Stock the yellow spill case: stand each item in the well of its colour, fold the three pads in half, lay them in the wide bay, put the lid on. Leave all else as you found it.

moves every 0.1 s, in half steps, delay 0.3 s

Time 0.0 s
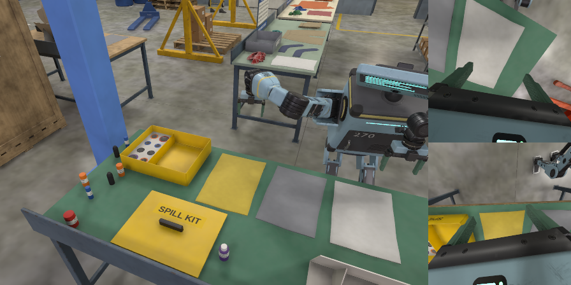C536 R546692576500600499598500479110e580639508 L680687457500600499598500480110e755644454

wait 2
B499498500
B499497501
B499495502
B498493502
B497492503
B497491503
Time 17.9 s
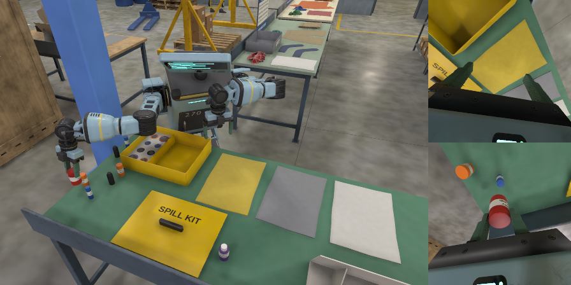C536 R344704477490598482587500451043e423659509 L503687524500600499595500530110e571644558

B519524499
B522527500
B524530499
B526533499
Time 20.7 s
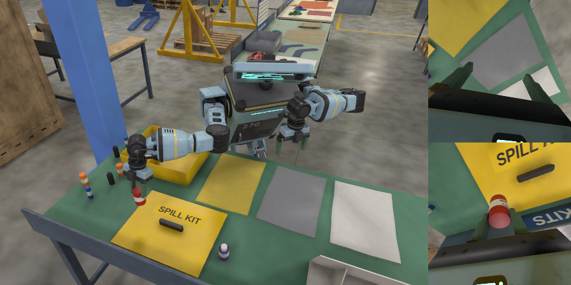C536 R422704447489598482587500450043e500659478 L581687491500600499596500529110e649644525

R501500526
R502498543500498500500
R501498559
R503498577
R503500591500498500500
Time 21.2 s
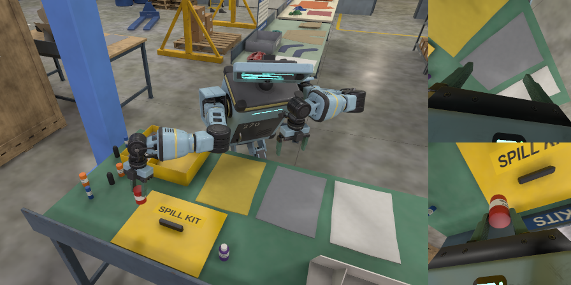C536 R421704449489598482587500450043e501659478 L581687491500600499596500529110e649644525

R503500600
R502498604503498499500
R501498606503496499500
R501500606
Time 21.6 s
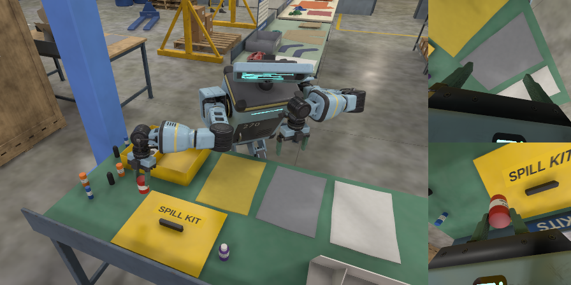C536 R422704463489598481587500451043e504658479 L581687491500600499596500529110e649644525

R501500606
R501500606500498500500
R502500604
R501498606501498498500e445474506
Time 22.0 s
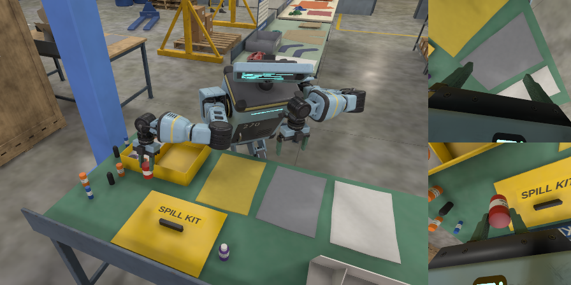C536 R422704488490598481589500454043e502655479 L581687491500600499596500529110e649644525

R501498606503498499500e437472511
R502500604502496501500
R504500605
R503500607501498498500
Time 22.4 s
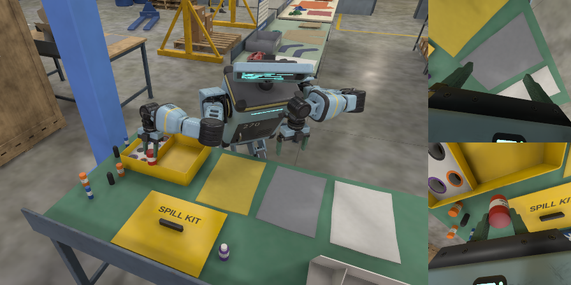C536 R423704511490598481589500455043e492651480 L581687491500600499596500529110e649644525

R501500606501498498500
R501500606
R501498606502498501500
R502498604
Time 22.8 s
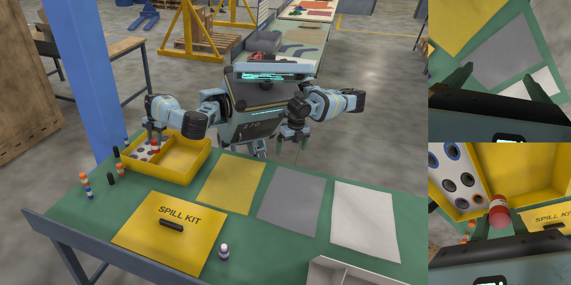C536 R423704531490598481590500457043e475646484 L581687491500600499596500529110e649644525

R504500605501496498500
R502502604
R501504594
R501510583502498501500
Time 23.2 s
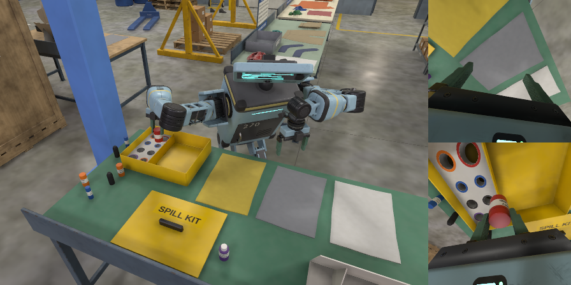C536 R424704557491598481591500458043e453642495 L581687491500600499596500529110e649644525

R503526565e438540560
R502542550500498500500e449544549
R502552532e466538533
R502554515e480532518
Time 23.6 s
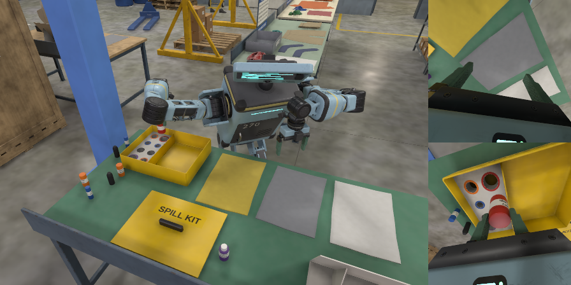C536 R424705575492598481592500460043e434645511 L581687491500600499596500529110e649644525

R503542507e489520510
R501528503
R499514502
R500504500
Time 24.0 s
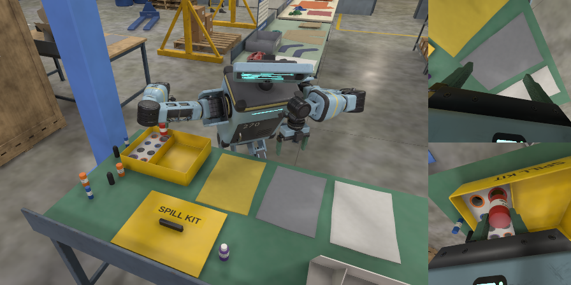C536 R424716585492598480592500461043e425654519 L581687491500600499596500529110e649644525

hold
hold
R498508496
R495516492
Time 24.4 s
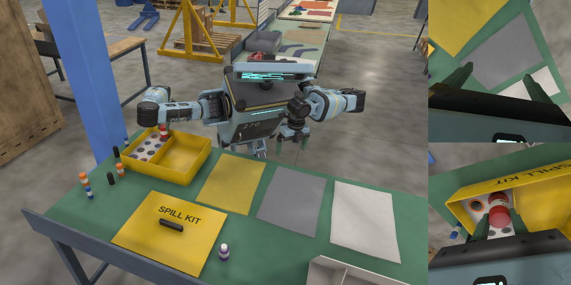C536 R424720585492598481592500461043e424655520 L581687491500600499596500529110e649644525

R495518492
R496518495
R498516499
R500516500e497510501
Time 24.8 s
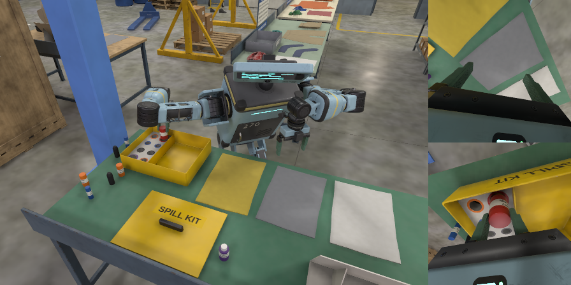C536 R424722584492598481592500461043e425654519 L581687491500600499596500529110e649644525

R500520500e497516498
R500524500e495518504
R499526502
R499528502
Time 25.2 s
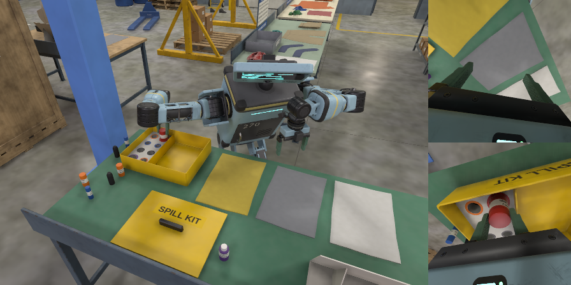C536 R424726584492598481592500461043e425655519 L581687491500600499596500529110e649644525

R500528500
R503524499
hold
R500504500
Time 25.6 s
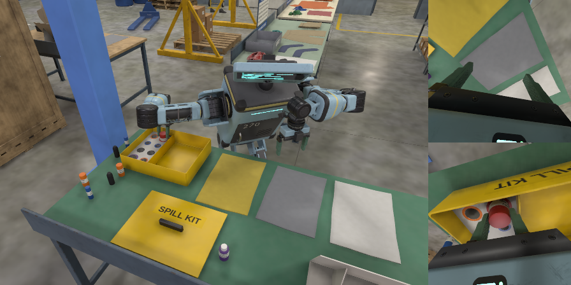C536 R423732584492598481592500461043e424658520 L581687491500600499596500529110e649644525

hold
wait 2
R500506500500500500510
R500506500500500500508
hold
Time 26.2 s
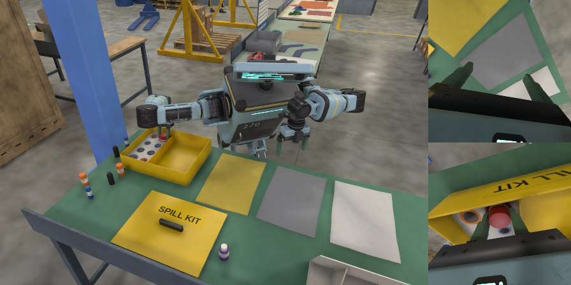C536 R424734584492598481592500461043e423658521 L581687491500600499596500529110e649644525

hold
hold
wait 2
Re500510496
Re500522493
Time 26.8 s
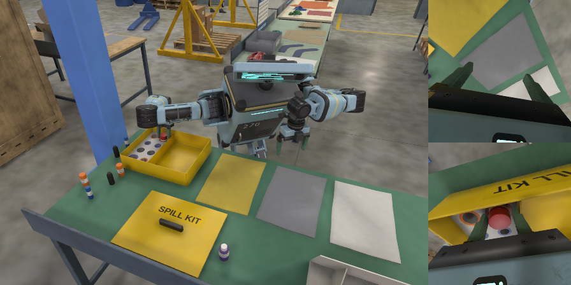C536 R424735584492598481592500461051e423658521 L581687491500600499596500529110e649644525

Re500524493
Re499522497
Re499524497
R500496500
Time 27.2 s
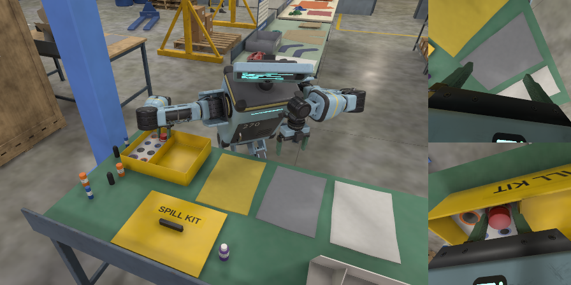C536 R424735584492598481592500461051e423660520 L581687491500600499596500529110e649644525

R500486500
R500472500
R500458500
R498448496
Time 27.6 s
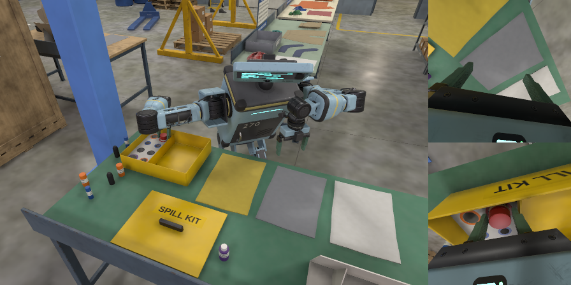C536 R424734584492598481592500461051e423664520 L581687491500600499596500529110e649644525

R495440490
R495434478
R497432458e530484458
R502438438e551456440
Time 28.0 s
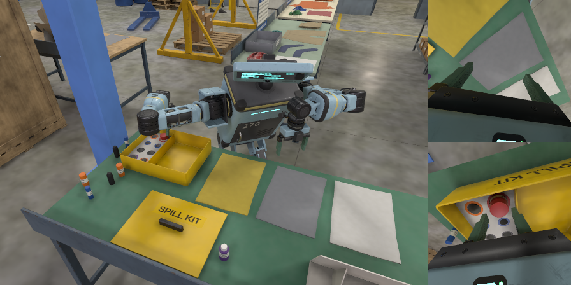C536 R423726584492598481592500461051e424664518 L581687491500600499596500529110e649644525

R512458418500496500500e574444424
R518478405500492500500e591460415
R522490399500492500500e605482412
R522494399500494500500e613494419
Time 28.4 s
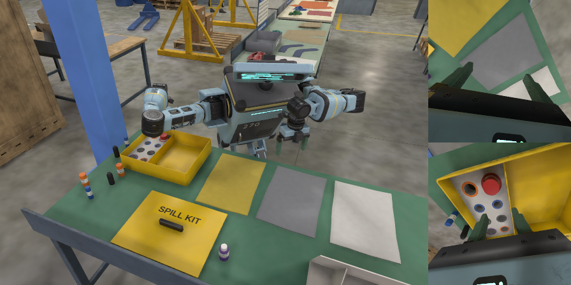C536 R423711573492598481592500461051e431660509 L581687491500600499596500529110e649644525

R523496400500494500500
R523496400501494498500e629482445
R523494400500494500500e633480459
R524494398498492499500
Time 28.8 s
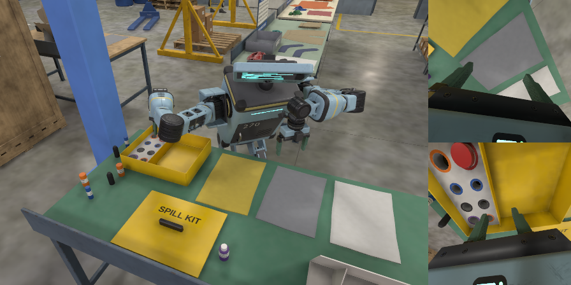C536 R428708551493598481594500466051e453654491 L581687491500600499596500529110e649644525

R523494400500492500500
R524496398500494500500
R528498400500494500500
R531498402498492499500
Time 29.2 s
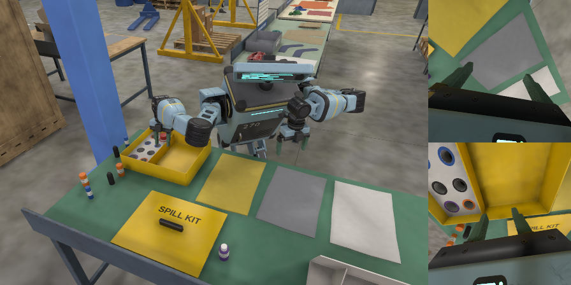C536 R434707529494598481596500471051e482653480 L581687491500600499596500529110e649644525

R536498402498492499500
R537498403500494500500e591518516
R539500404500494500500e582514519
R541500406498494499500
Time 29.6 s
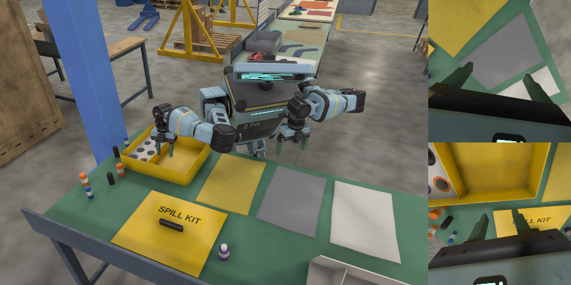C536 R439706510495598482597500475051e506659479 L581687491500600499596500529110e649644525

R544502408500492500500
R547502407500492500500
R550504409498492499500
R552504410498492499500
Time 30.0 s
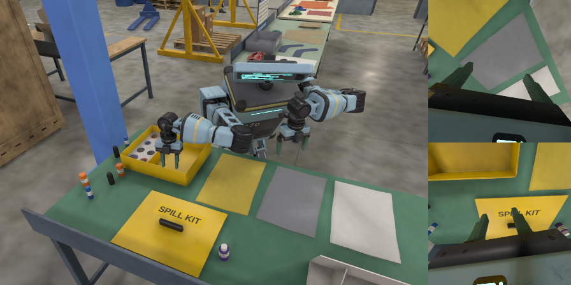C536 R448706490496598482598500480051e524663483 L581687491500600499596500529110e649644525

R554504411499492502500e530546516
R556504415499492502500e521574512
R561508415498490499500e510578511
R562508416498490499500e504568509
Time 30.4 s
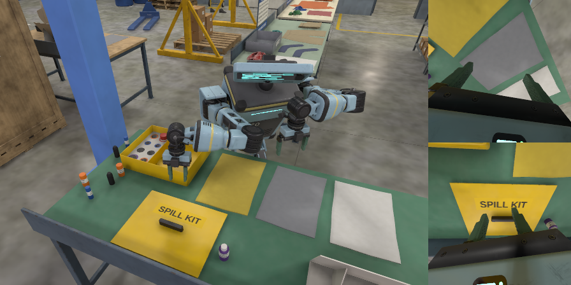C536 R460707467497598482599500486051e535667487 L581687491500600499596500529110e649644525

R563510419498492499500e499556509
R564510422498492499500e500538507
R564508422498492499500e500522504
R565510420500492500500e499508502
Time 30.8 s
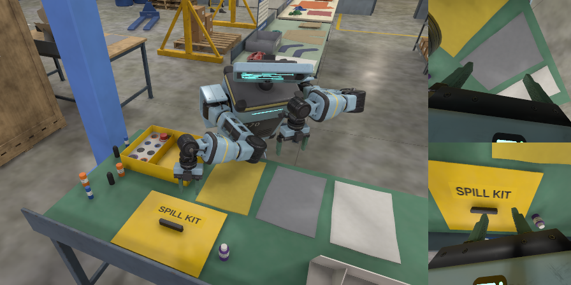C536 R474708449498598482600501493051e538682490 L581688491500600499596500529110e649644525

R563508419498492499500
R563508419498490499500
R563508419498490499500
R559512419497492501500
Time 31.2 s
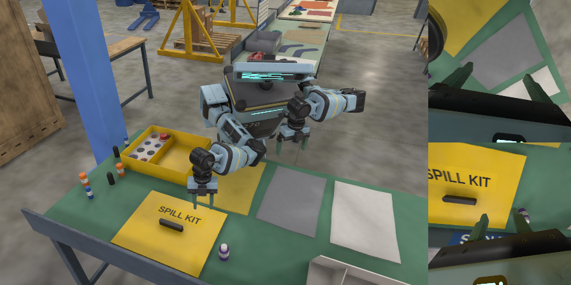C536 R488710432499598482600500498051e539688491 L581687491500600499596500529110e649644525

R549522422497494501500
R538530430498494499500
R522536441
R510536457
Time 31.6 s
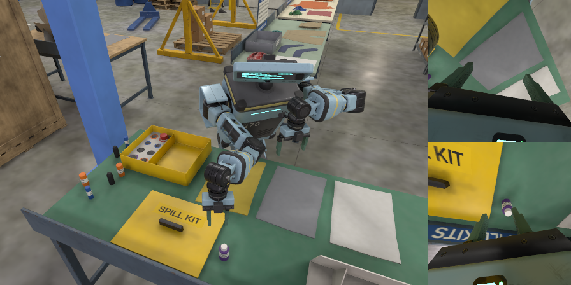C536 R500712417501598482600500504051e537684489 L581687491500600499596500529110e649644525

R503528472
R499516483
R495506492
hold
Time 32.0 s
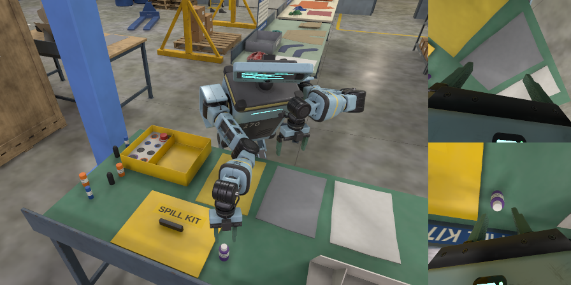C536 R507721403501598482600500507051e530682485 L581687491500600499596500529110e649644525

hold
hold
R496512502500500500496
R492524505500500500495
